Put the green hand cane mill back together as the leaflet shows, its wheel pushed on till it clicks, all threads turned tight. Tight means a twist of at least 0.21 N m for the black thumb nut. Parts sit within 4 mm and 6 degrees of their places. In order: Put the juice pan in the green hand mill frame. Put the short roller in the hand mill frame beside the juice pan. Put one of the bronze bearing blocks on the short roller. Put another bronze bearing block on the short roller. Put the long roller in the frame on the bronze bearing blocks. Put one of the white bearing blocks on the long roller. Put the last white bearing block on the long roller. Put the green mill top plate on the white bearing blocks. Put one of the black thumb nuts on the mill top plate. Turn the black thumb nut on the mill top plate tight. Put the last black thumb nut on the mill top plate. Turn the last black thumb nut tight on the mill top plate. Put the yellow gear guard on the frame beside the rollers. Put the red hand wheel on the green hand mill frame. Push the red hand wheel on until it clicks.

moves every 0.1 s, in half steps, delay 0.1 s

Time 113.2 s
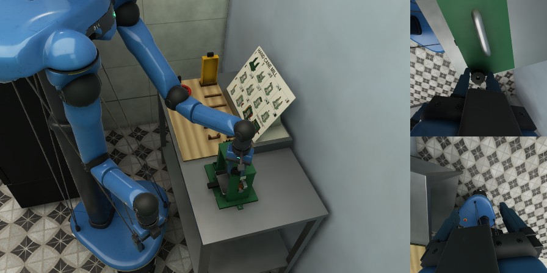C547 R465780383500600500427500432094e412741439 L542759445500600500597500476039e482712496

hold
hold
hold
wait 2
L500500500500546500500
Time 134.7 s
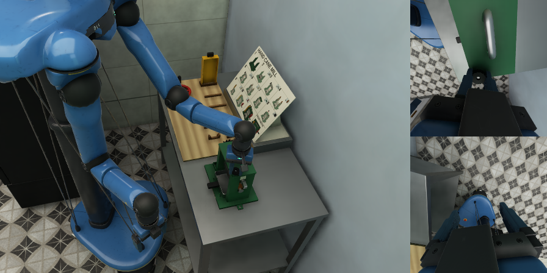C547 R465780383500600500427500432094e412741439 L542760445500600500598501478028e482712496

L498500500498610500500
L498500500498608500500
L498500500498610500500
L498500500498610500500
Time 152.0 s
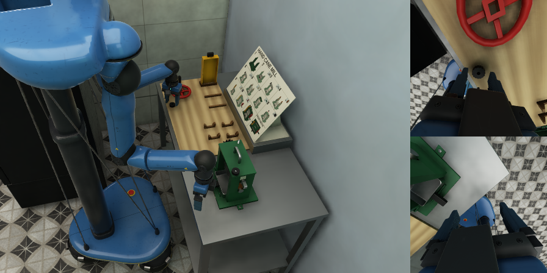C547 R510780427500600500471500404094e436741449 L470805591499600500594500466048e404741547

L500522500
hold
hold
L500498500500500500460
L500498500500500500460
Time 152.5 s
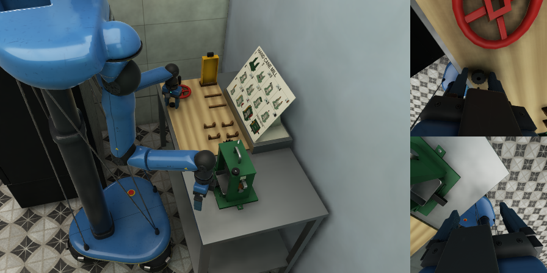C547 R510780427500600500471500404094e436741449 L470809591500600500594500466048e404741547

L500500500500500500460
hold
hold
L500498500500500500466
hold
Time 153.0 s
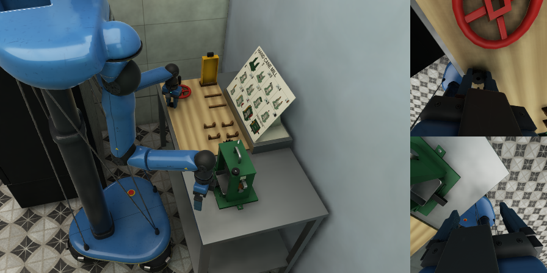C547 R510780427500600500471500404094e436741449 L469809591500600500594500466028e404741547

hold
L500496500
L500480500
L500462500
L500456500
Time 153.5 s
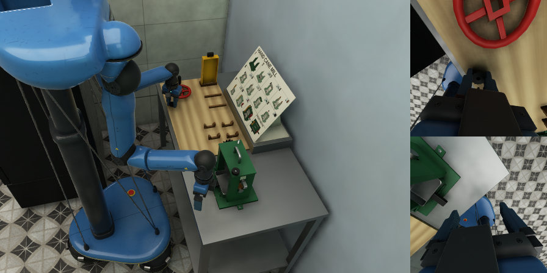C547 R510780427500600500471500404094e436741449 L470807591500600500594500466028e404741547

L500462500
L500478500
hold
hold
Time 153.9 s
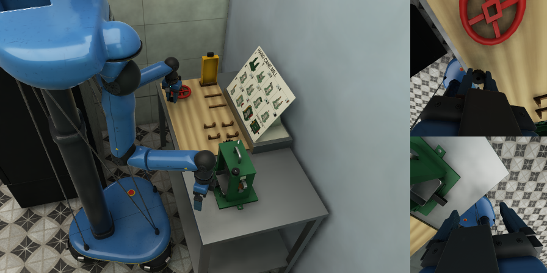C547 R510780427500600500471500404094e436741449 L470799591500600500594500466028e404741547

hold
L509476487500498500500
L523452470500496500500
L541450445500490500500
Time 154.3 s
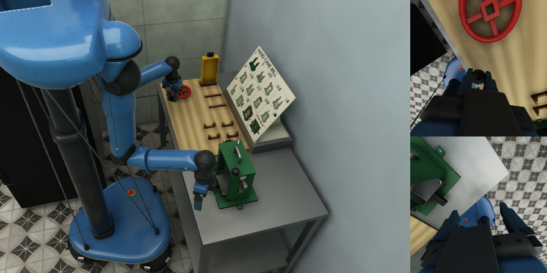C547 R510780427500600500471500404094e436741449 L471796589500600500594500467028e404741547

L557458423500486500500
L566460411500486500500
L566462410498484500500
L568462410498484500500
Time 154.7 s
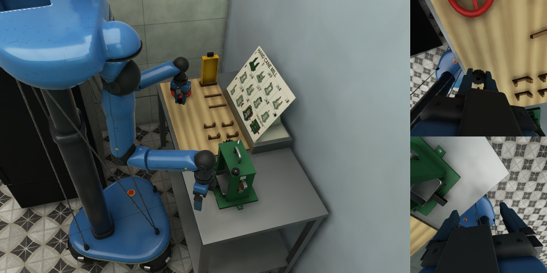C547 R510780427500600500471500404094e436741449 L484786572499600501597501477028e408741548

L566462410498484500500
L566460410498484500500
L568460410498486500500
L568462410498486500500
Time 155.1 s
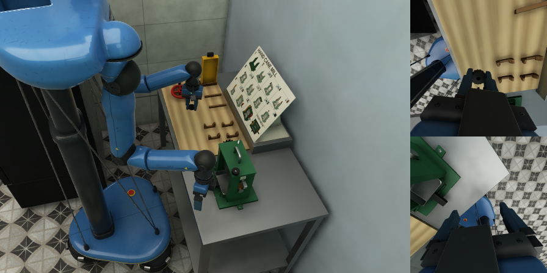C547 R510780427500600500471500404094e436741449 L498778552499600501599501488028e420740547

L568462410498484500500
L568462410498484498500
L568460410498484496500
L568460410498484498500
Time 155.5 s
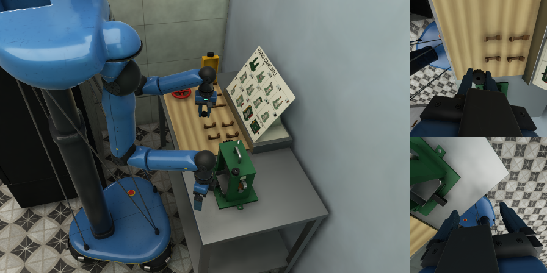C547 R510780427500600500471500404094e436741449 L513770532500600500600500500028e436735542

L566460410500486502500
L566462410500486502500
L566462411500484500500
L566460411498484498500
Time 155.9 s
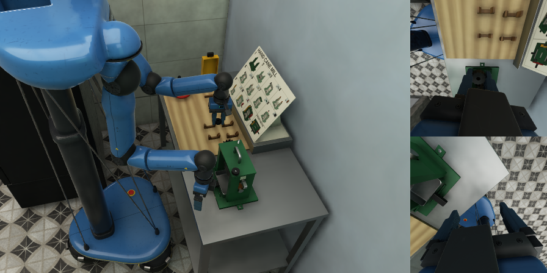C547 R510780427500600500471500404094e435741449 L528761512499600500599501512028e452725533

L566460411498484498500
L566464413500484500500
L561470419500486500500
L547492440498490498500
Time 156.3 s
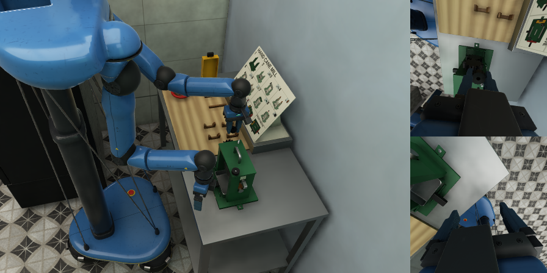C547 R510780427500600500471500404094e436741449 L543753493498600500597501524028e468709522

L529514462
L511514485498498498500
L504504498
hold
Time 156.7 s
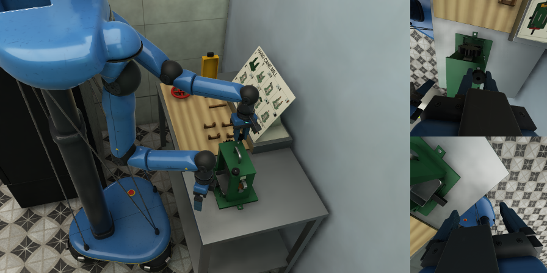C547 R510780427500600500471500404094e436741449 L548754485499600500596501528028e474697516

L500500502
hold
hold
L498502500
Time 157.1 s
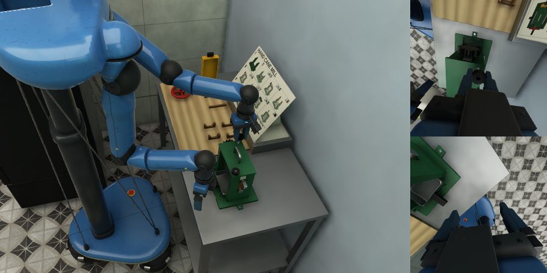C547 R510780427500600500471500404094e436741449 L548755485500600499596500528028e474697516

L498506502
L498510502502500500500
L498510500
L500510498
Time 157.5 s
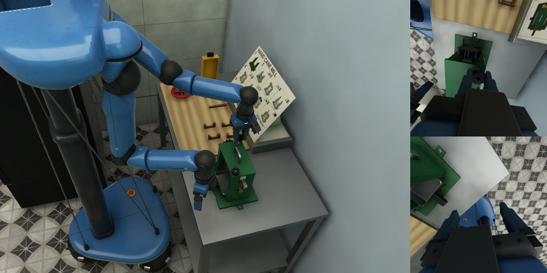C547 R510780427500600500471500404094e436741449 L548756486499600500596501528028e474697516

L500510500
L500510500
L500510500
L500508500
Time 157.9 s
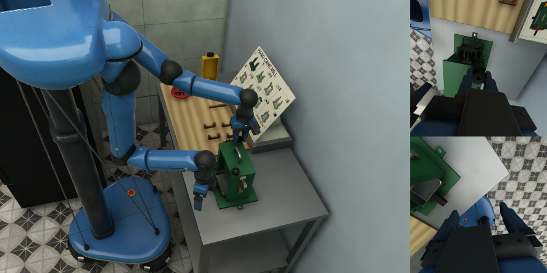C547 R510780427500600500471500404094e436741449 L548759485499600500596500528028e474697516

L500508500
L500500500
hold
hold
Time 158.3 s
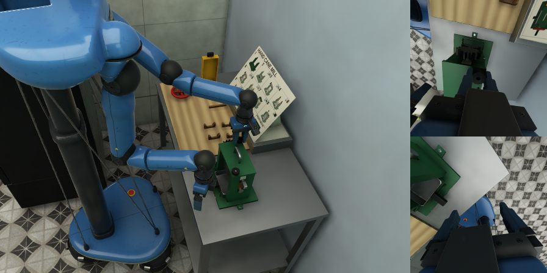C547 R510780427500600500471500404094e436741449 L548760485499600500596500528028e474697516

hold
hold
hold
L500500502500544502500
L500500502500588500500
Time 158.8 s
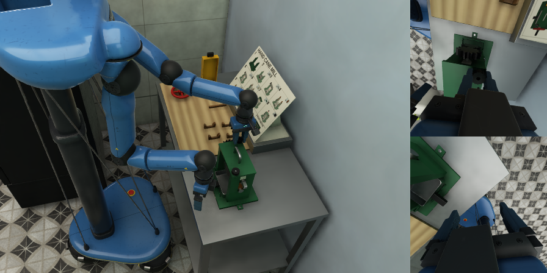C547 R510780427500600500471500404094e436741449 L548760485499600500597501523028e474697516

L500500500498602500500
L500500500498604502500
L500500500498602500500
L500500500498602500500
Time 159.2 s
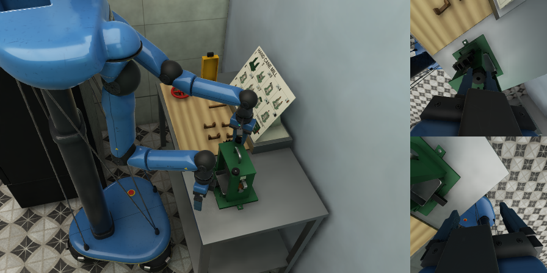C547 R510780427500600500471500404094e436741449 L548760485500600500586501448028e474697516

L500500500500602502500
L502500500500604500500
L502500502498604500500
L502500502498602500500
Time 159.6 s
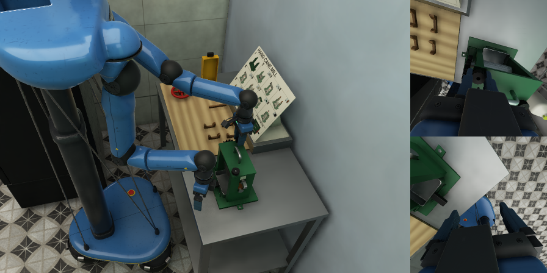C547 R510780427500600500471500404094e436741449 L548760486499600500524500403028e474697516

L502500500500602500500
L500500500498604500500
L502500500498604500500
L500500500498602500500
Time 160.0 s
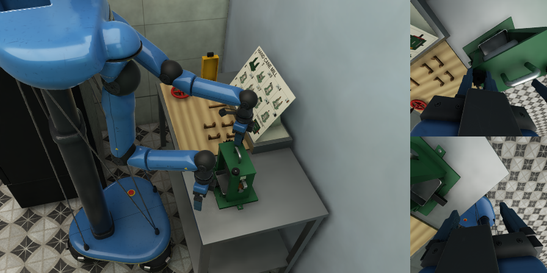C547 R510780427500600500471500404094e436741449 L548760486499600501448500414028e474697516

L500500500498602500500
L500500500498604502500
L500500500498604502500
L500500500498602502500
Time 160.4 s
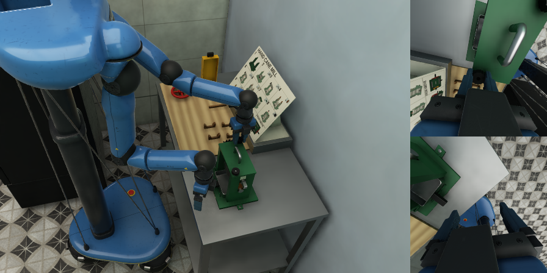C547 R510780427500600500471500404094e436741449 L548760486499600501403500476028e474697516

L500500500498602502500
L500500500498602502500
L500500500498602502500
L500500500498604502500
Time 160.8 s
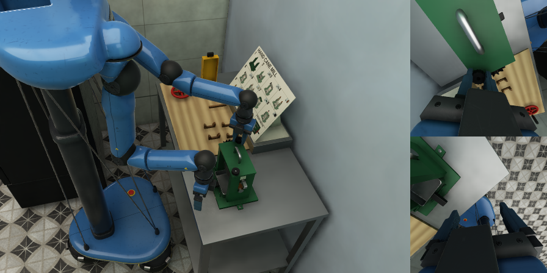C547 R510780427500600500471500404094e436741449 L548760486500600500414500552028e474697516

L500500500500604502500
L500500500500602500500
L500500500500602500500
L500500500500598500511
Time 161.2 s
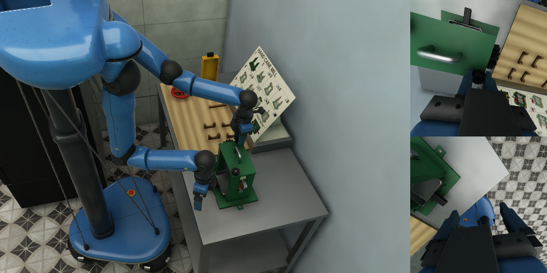C547 R510780427500600500471500404094e436741449 L548760486499600500476500597028e474697516

L500500500498568500500
L500500500500534502500
L500500500500512500500
hold
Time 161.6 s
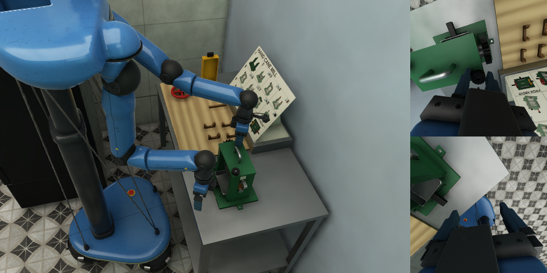C547 R510780427500600500471500404094e436741449 L548760485499600501519500598039e475696516

L500500502
hold
hold
hold
L500500500500454500500
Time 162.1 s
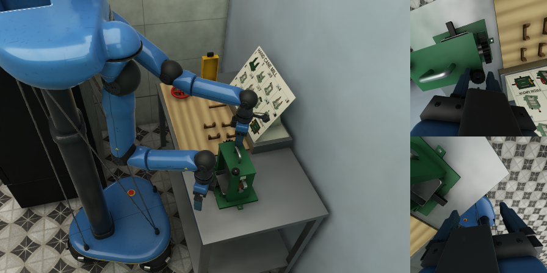C547 R510780427500600500471500404094e436741449 L548760486499600500519500598039e474697516

L500500500500408500500
L498498500502392500500
L498498500502392500500
L500500500500392500500
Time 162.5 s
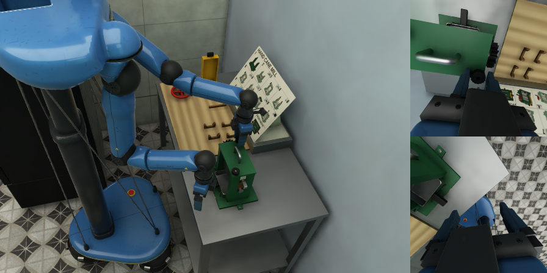C547 R510780427500600500471500404094e436741449 L548760486499600500465499594039e474697516

L500500500500390500500
L500500500502390500500
L500498500502390500500
L500498500500392500500
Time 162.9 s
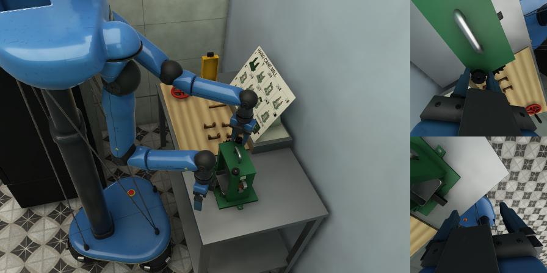C547 R510780427500600500471500404094e436741449 L548760486499600500407499537039e475697516

L498500500500392500500
L498500500502390500500
L500498500502390500500
L500498500500392500500
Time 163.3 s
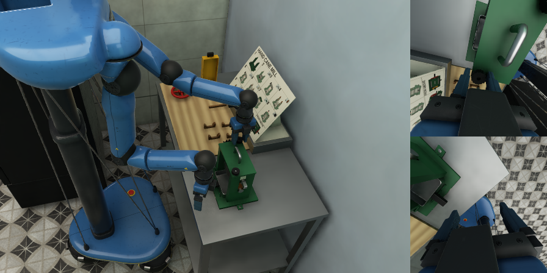C547 R510780427500600500471500404094e436741449 L548760486499600500410499456039e474697516

L500500500500390500500
L500500500502390500500
L500498500502392500500
L500498500500392500500
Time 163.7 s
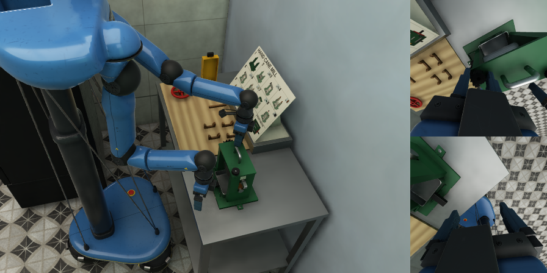C547 R510780427500600500471500404094e436741449 L548760486499600501473500404039e475696516

L498500500500390500500
L498500500500390500500
L500500500502392500500
L500498502502392500500
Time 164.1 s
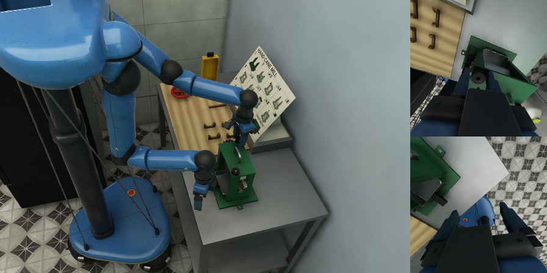C547 R510780427500600500471500404094e436741449 L548760485499600500553500415039e475697516

L500498500500392500500
L500500500500390500500
L500500500502390500500
L500500500502392500500
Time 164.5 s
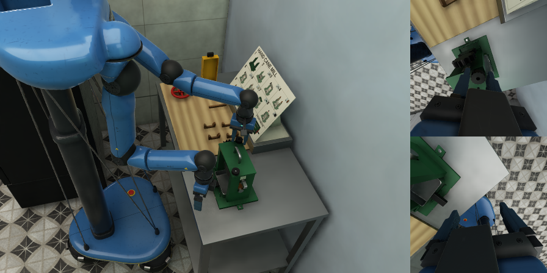C547 R510780427500600500471500404094e436741449 L548760486499600500598501482039e475697516

L500500500502396500461
L500498500500426500500
L500498500500460498500
L498500500500482500500
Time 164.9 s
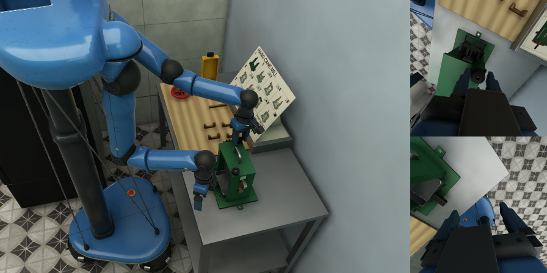C547 R510780427500600500471500404094e436741449 L548759486499600500586501552039e475696516

hold
hold
hold
hold
L500500502500546500500
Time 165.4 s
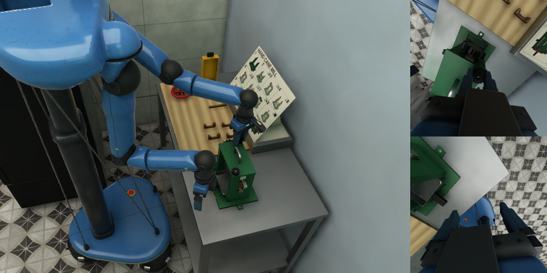C547 R510780427500600500471500404094e436741449 L548759485499600500581501558027e475697516

L500500502500594500500
L500500502500608500500
L500500502498608500500
L500500502498610500500
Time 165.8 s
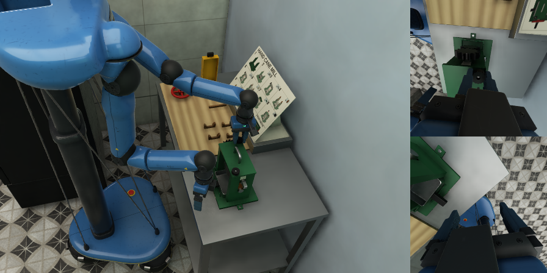C547 R510780427500600500471500404094e436741449 L548760485499600500600501507027e475696516

L502500502498610500500
L502500502498608500500
L502500502498608500500
L500500500500610500500
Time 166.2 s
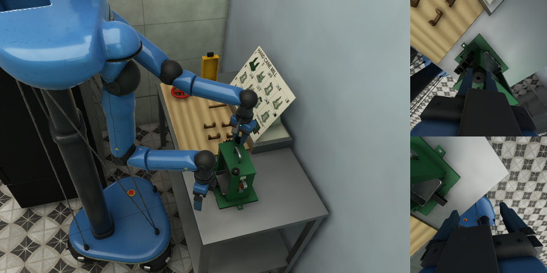C547 R510780427500600500471500404094e436741449 L548760486499600500572501431027e475697516

L500500500500610500500
L500500500498610500500
L500500500498610500500
L500500500498608500500
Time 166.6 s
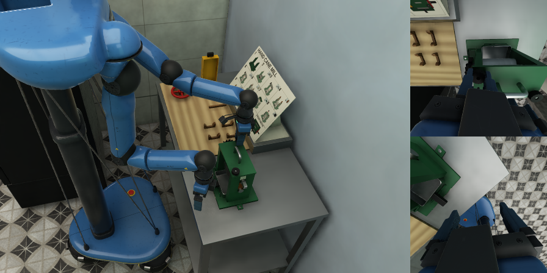C547 R510780427500600500471500404094e436741449 L548760486499600500497500400027e474697516

L500500500498608500500
L500500500498610502500
L500500500498610502500
L500500500498610502500
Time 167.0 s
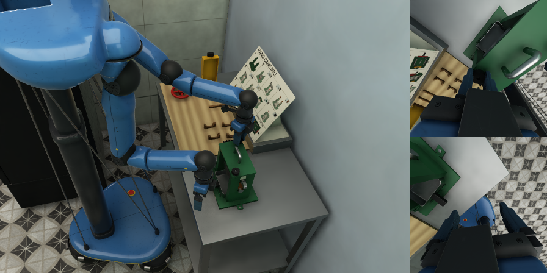C547 R510780427500600500471500404094e436741449 L548760486499600501424500435027e474697516

L500500500498610502500
L500500500496608502500
L500500500496608502500
L500500502498610502500
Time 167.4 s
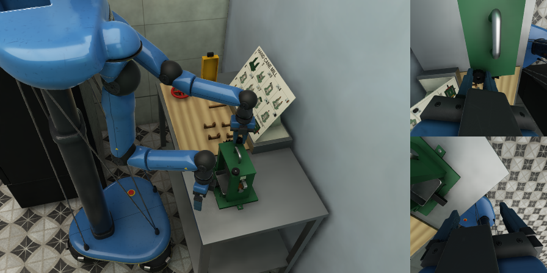C547 R510780427500600500471500404094e436741449 L548760486500600501401500513027e474697516

L500500502498610502500
L500500500500610502500
L500500500500610502500
L500500500500610502500
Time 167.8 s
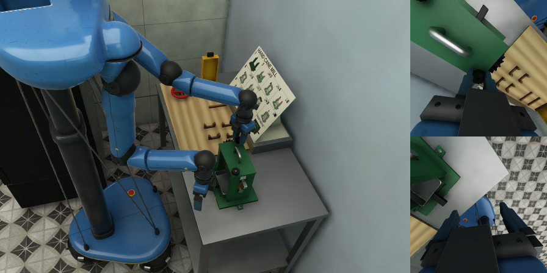C547 R510780427500600500471500404094e436741449 L548760485500600500443500582027e474698516

L500500502500602502512
L500500500500570502500
L500500500500536502500
hold
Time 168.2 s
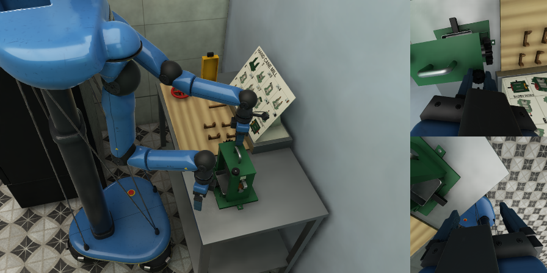C547 R510780427500600500471500404094e436741449 L548760486500600500510500599027e474698516

L500500502
hold
hold
hold
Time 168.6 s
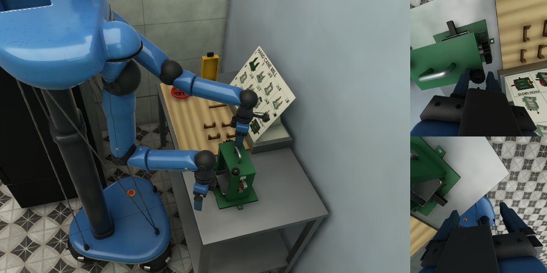C547 R510780427500600500471500404094e436741449 L548760486499600500516500599039e474697516

hold
L500500500500454500500
L500500500502408500500
L500500500502394500500
L500498498500392500500
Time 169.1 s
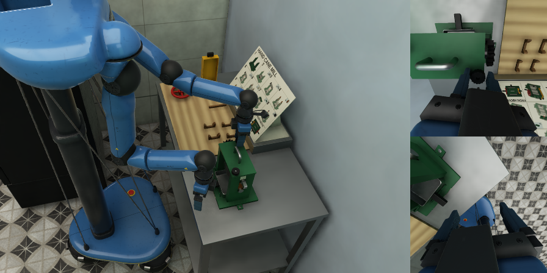C547 R510780427500600500471500404094e436741449 L548760486499600500482500598039e475697516

L500498500500390500500
L500500502502390500500
L500500500502392500500
L500498500502392500500
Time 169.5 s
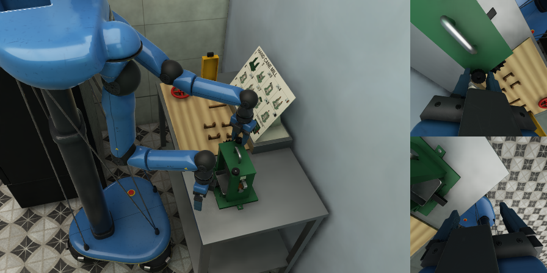C547 R510780427500600500471500404094e436741449 L548760486499600500415499552039e475697516

L498498500502390500500
L498500500500390500500
L500500500500392500500
L500500500502392500500
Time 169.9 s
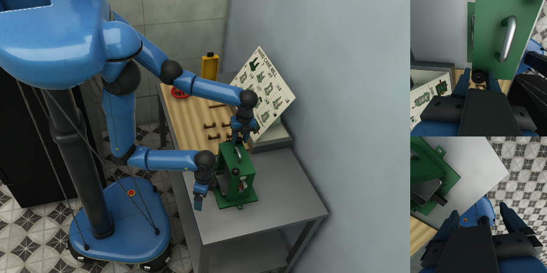C547 R510780427500600500471500404094e436741449 L548760486499600500404499472039e474697516

L500500500502390500500
L500500500500390500500
L500498500500390500500
L498498500502392500500
